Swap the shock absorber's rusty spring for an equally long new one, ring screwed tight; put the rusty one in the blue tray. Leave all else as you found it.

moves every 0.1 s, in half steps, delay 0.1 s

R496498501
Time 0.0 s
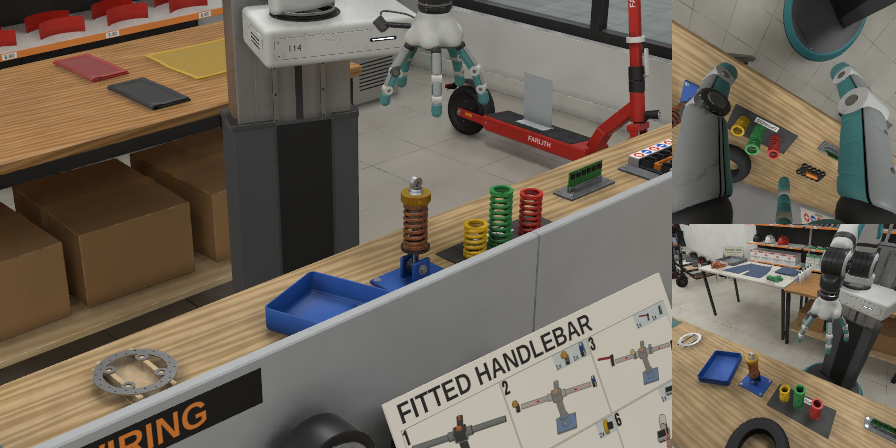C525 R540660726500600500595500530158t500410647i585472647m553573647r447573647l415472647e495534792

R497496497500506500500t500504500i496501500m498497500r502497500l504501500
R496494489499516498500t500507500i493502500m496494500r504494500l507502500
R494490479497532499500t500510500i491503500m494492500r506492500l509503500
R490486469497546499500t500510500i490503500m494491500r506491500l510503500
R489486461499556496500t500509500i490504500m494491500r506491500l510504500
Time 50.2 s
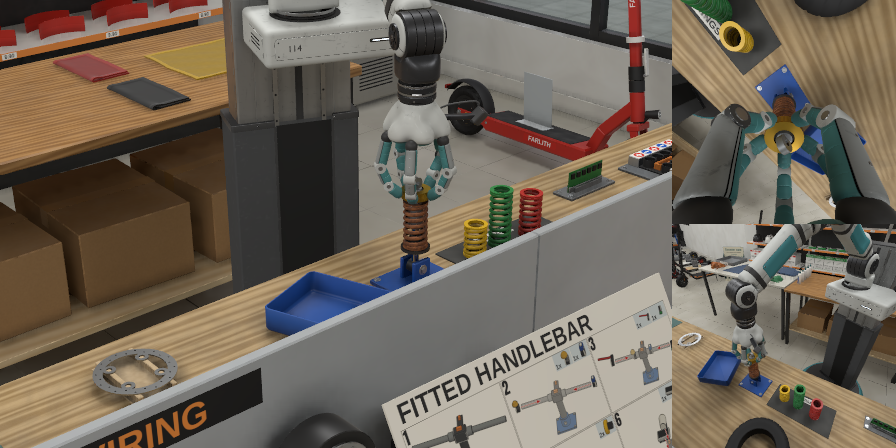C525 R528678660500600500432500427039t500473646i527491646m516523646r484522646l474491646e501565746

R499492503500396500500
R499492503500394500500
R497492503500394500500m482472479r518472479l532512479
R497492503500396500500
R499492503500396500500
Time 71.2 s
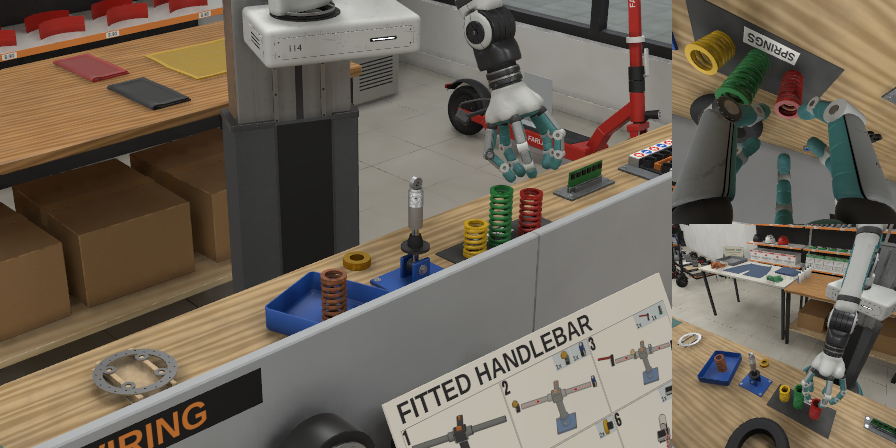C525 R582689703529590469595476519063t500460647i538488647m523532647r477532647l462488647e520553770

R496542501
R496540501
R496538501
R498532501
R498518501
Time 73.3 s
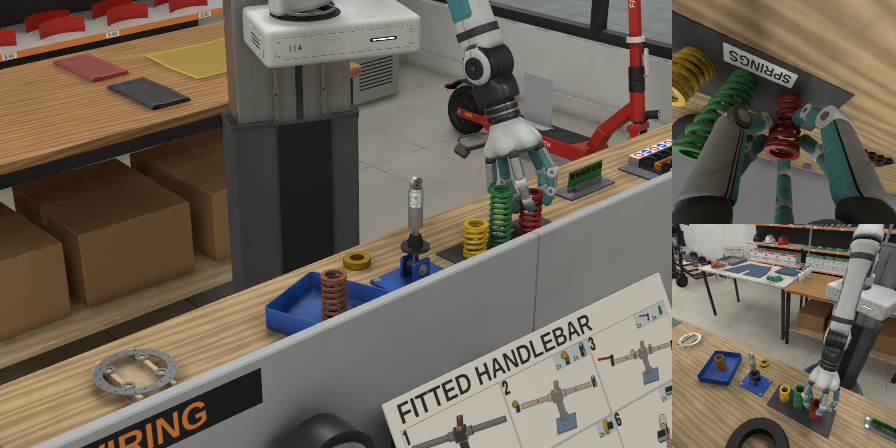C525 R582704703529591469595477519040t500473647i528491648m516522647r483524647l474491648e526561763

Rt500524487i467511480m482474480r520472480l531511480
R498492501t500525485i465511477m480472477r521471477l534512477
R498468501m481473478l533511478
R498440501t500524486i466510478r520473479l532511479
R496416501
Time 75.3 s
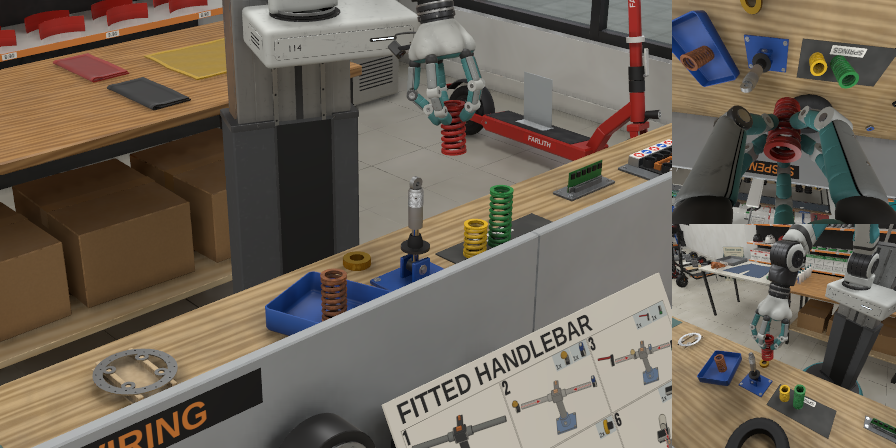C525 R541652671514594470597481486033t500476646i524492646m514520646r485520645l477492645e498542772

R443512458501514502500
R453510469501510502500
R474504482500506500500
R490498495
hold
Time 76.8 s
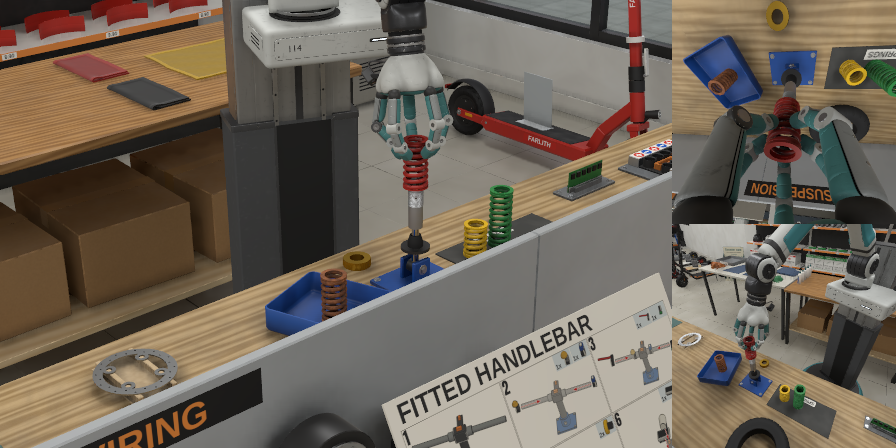C525 R528663660508596473595485474033t500476646i524492646m515520646r485520645l477492645e497549761

R498556501
R496562501
R496564501
R497560503
R497554503
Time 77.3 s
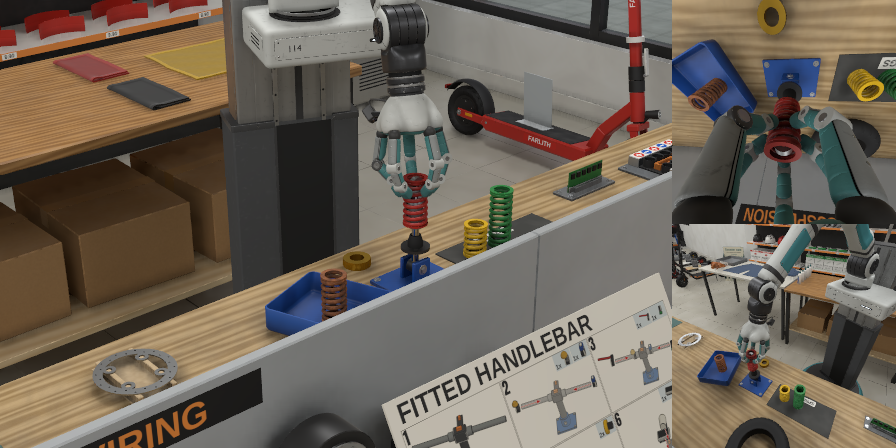C525 R528680660508596474595485474033t500476646i524492646m515520646r486520645l477492645e499555754

R499542503
R499528503
R498512501
R497502503
hold
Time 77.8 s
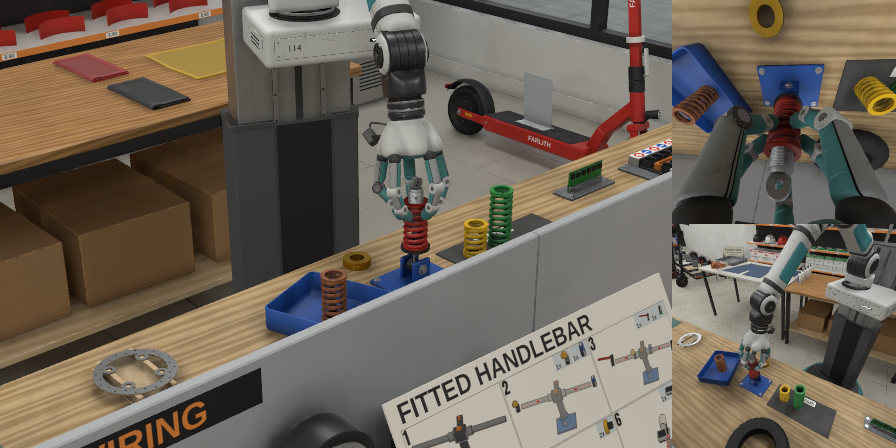C525 R528688660508596474595485474033t500476646i524492646m515520645r485520645l477492645e500560750

Rr518474482
R497504503t500518490i475507486m485478484r514480487l524509486
Rt500506497i491502496m495492496r505493497l509503496
Rt500499500i500500501m501500500r501500500l501500500
Ri501500500r500501500l499500500
Rt500499500m501500500
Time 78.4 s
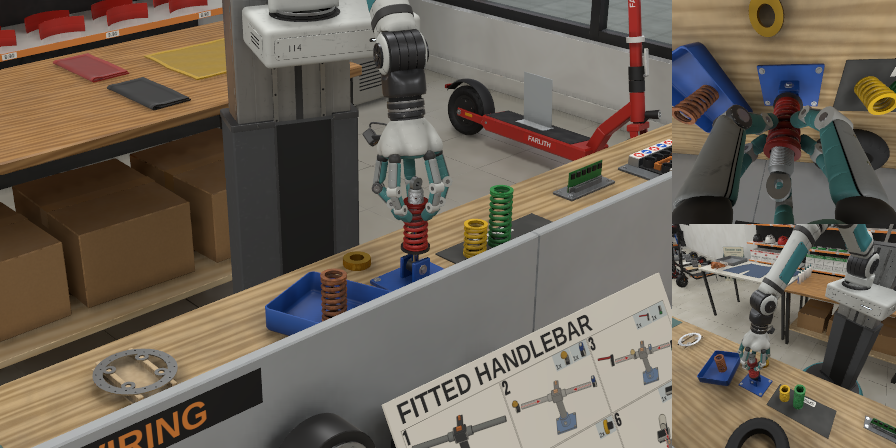C525 R528688660508596473595485474037t500474646i525492647m515521646r484522646l475492646e500560750

Ri500500499r500500499l500500499
Rt500497499i502499499m501502499r499501499l498499499
Rt500492500i507497500m504506500r496505500l494498500
Rt500488500i512496500m507511500r493509500l488496500
Rt500488501i512496501m507510501r492510501l488496501
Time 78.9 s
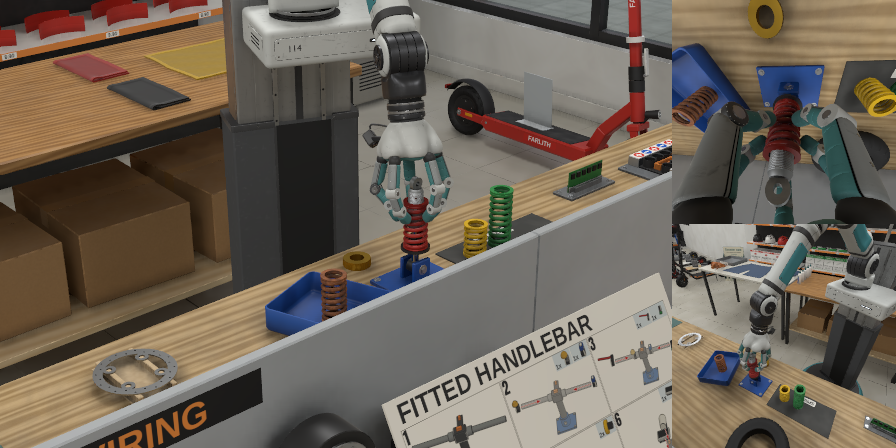C525 R528689660508596474595485474045t500469646i529490646m518524646r482525646l471491646e500560750

Ri508498501r495507501
hold
hold
hold
R498470501i498500500m500499500r501499500l501500500
R496440501t500504499i493502498m496495498r504494498l506502498
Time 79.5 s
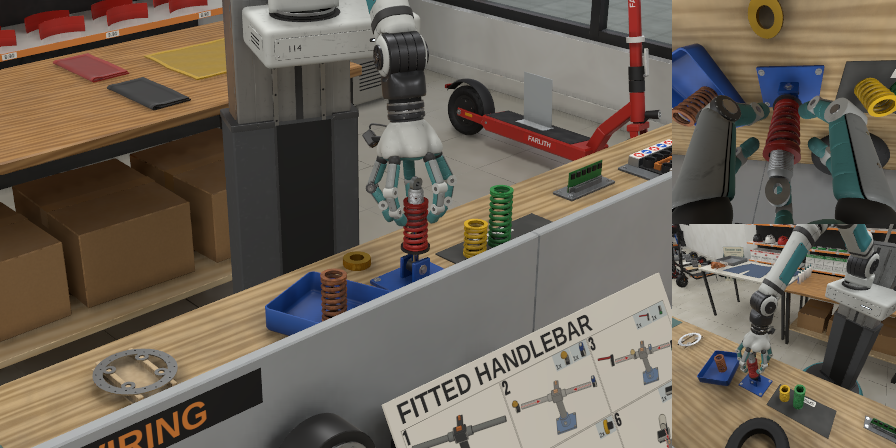C525 R528689660508596474595485474065t500459646i539488647m524533646r476533647l461487646e500560750

R497418503t500501500i498500500m500499500r501498500l501500500
R495412504t500503500i496501499m498497500r502496499l503501500
R490410506503496501500t500500501i502499501m501502501r499502501l499500501
R479418513503490503500
R457452528507480508500
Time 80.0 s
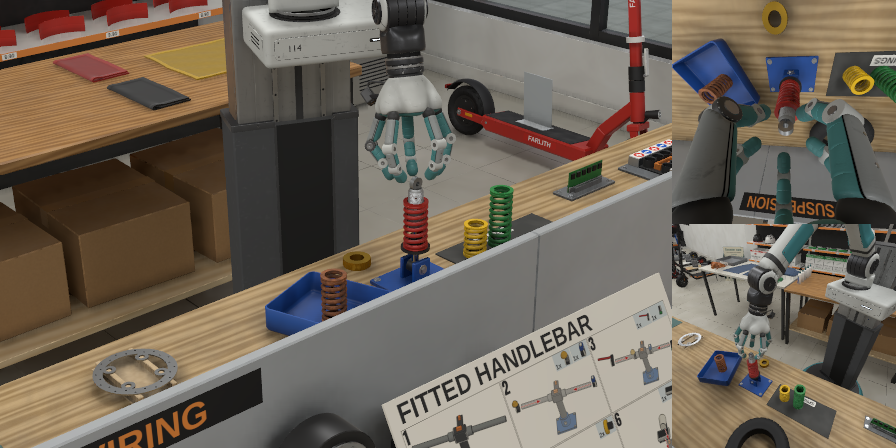C525 R527668661508596474596485475059t500462646i535488646m522530646r478530646l464488646e497551758

R436488545511472511500r499501500
R427508548513468510500i501500500
R428520547513466510500
R439544541513464510500
R453570534514466509500
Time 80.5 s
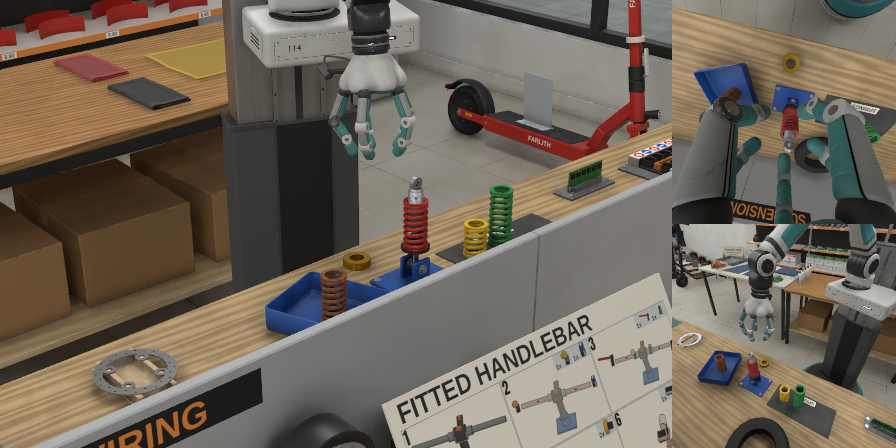C525 R512664672505599485600495499062t500461647i537488647m523532646r477532647l464488646e491546764

R471592520512472508500
R487604510509476505500
R495606504508478503500
R498602501508480503500
R500586500505484502500
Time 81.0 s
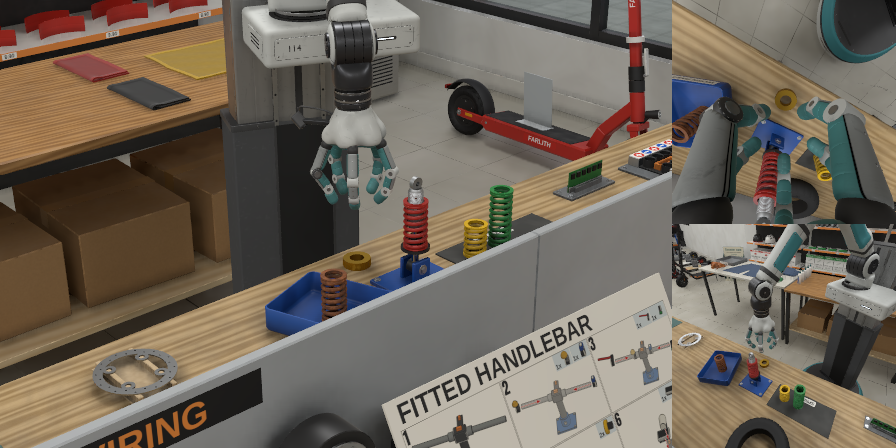C525 R505690677502600496597499526062t500461647i537488647m523532646r477532647l464488646e491556751

R499562503503488501500
R499530503503494501500
hold
hold
R499498503
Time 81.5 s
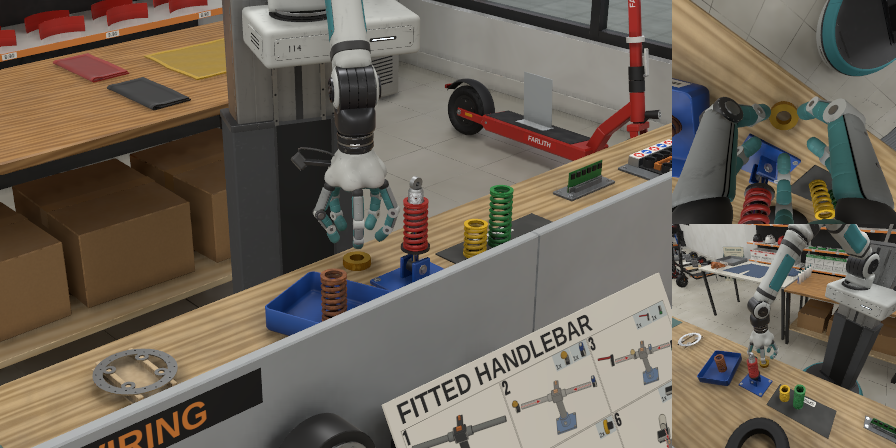C525 R505704677500600501594500535062t500461647i537488647m523532646r477532647l464488646e493565743

hold
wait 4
R499516503t500502500i498501500m500499500r501499500l501500500
R499534503t500505498i493502498m497495498r504495498l506502498
R498542501t500502500i498501500m500499500r501499500l501500500
R498542501m500499500
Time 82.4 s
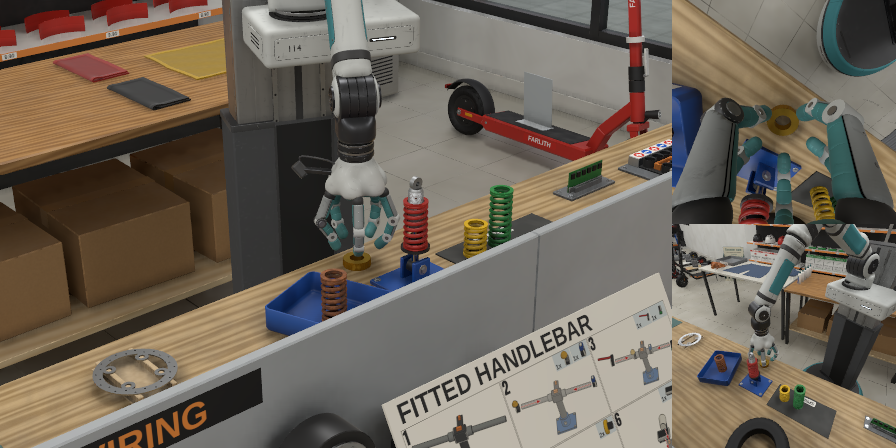C525 R505709677500600501594500535057t500464646i534489646m521530646r479529646l466489646e493567742

R498536501r499501501
R499528503t500499500
R499514503
hold
hold
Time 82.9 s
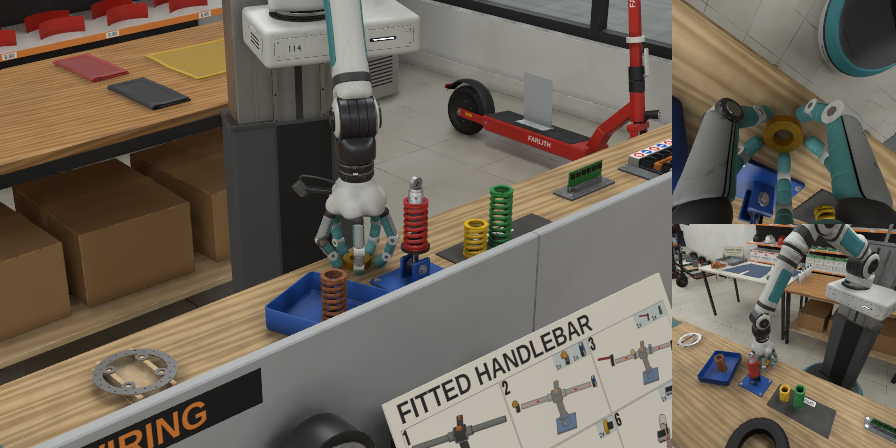C525 R505717677500600500594500535058t500463646i535489647m522530646r478530647l465488646e494573738

Rt500503500i496501500m498498500r502497500l502501500
Rt500505500i495501500m497497500r503496500l504501500
hold
Rt500505500i495502500m498497500r503496500l504501500
Rt500505500i495502500m498497500r503496500l504501500
Rt500505500i495502500m498497500r503496500l504502500
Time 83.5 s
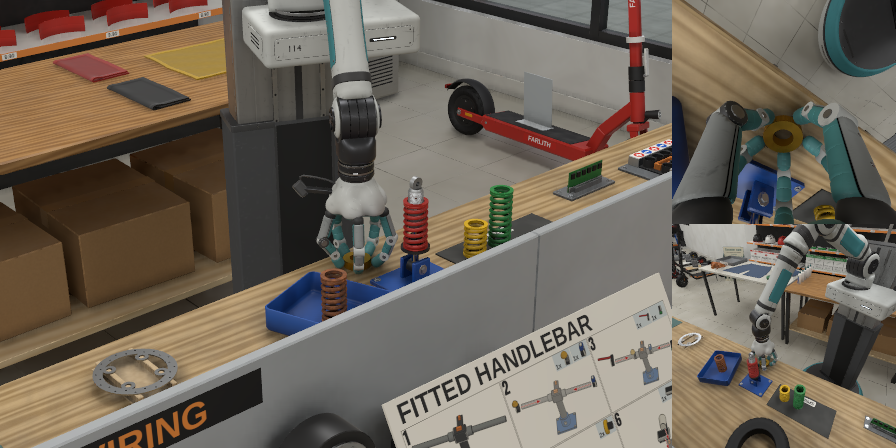C525 R505717677500600500594500535048t500469646i530490647m519526646r481526647l469490646e494573738

Rt500505500i495502500m498497500r503496500l504502500
Rt500499500i499500500m498497501r500500499l499500500
Rm499499501l499500500
Rt500510495i485504493m493490494r509488493l513504494
Rt500521490i473509485m485480486r517477486l527508486
Rt500527485i465512476m480473478r522470478l535511478
R498484501497498499500t500525486i466512477m481474480r521471479l533511479
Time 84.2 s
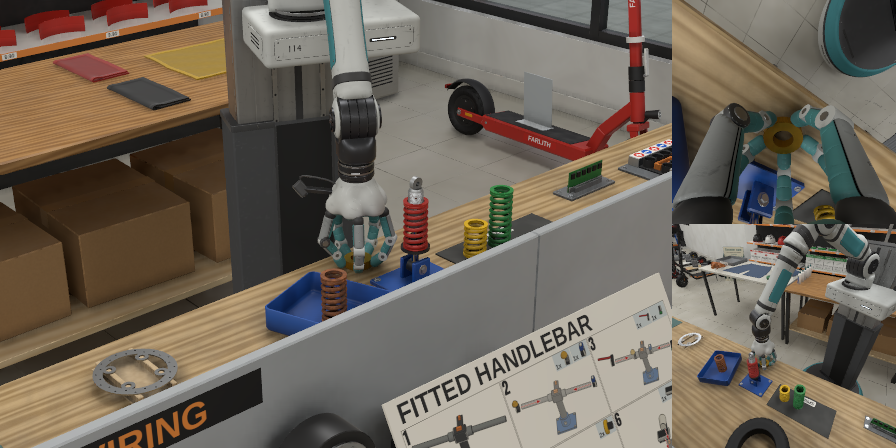C525 R505717677500600501594500535040t500472646i526491646m516523646r483524646l472491646e494573738

R499460503498496501500i467511478r520471479l532511480
R499438503500486500500t500524487
R498430501500474500500
R498428501500468500500
R498426501500464500500
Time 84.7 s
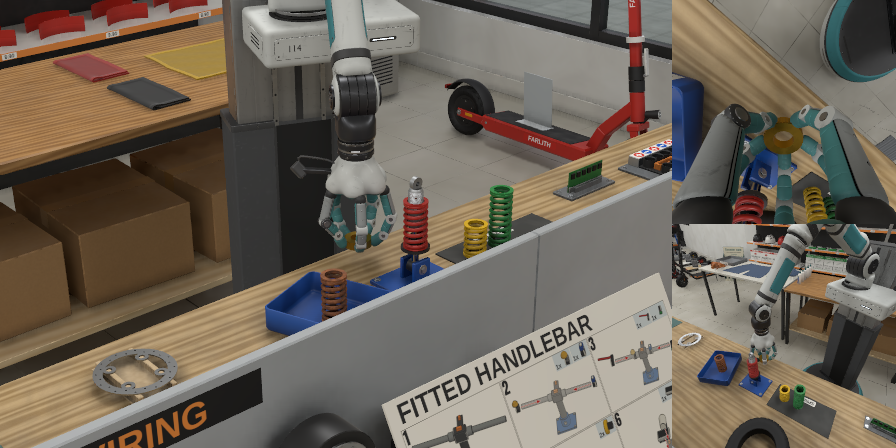C525 R505705677500600500589500545039t500473646i525491646m516523645r484524646l473491646e493566743

R498424501500464500500
R499426503502464499500
R499426503502464499500
R498426501500464500500i468512478m482474481r520470479l532512480
R498428501500466500500
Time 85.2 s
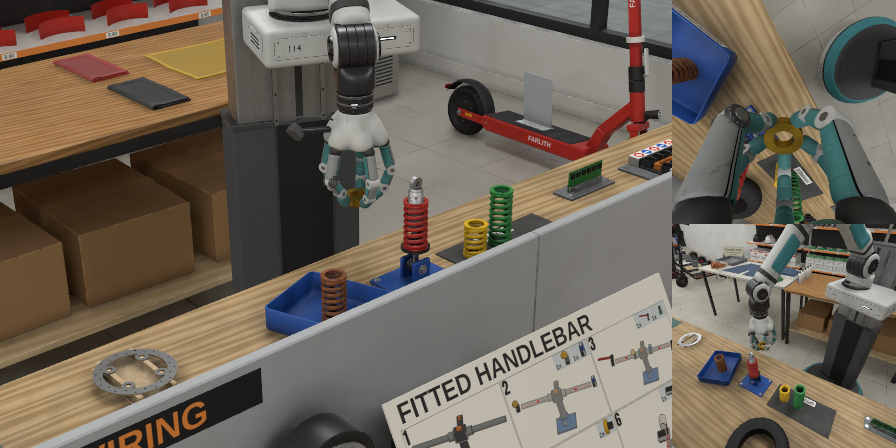C525 R505685677500600500569500572039t500473646i525491646m516523645r484524646l473491646e491555752

R500428500500466500500
R505436496500464500500
R512446491500464500500
R522462485500464500500
R532476477500466500500
